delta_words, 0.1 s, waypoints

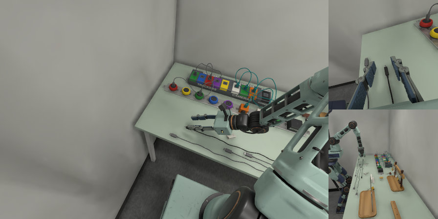R 150 649 379, -74 58 33, 41 0 91, 46. Base. Camera 725, 0 82 58, 100 0 0

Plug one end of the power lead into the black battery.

R down 5 near 1 cw 1 B500500500
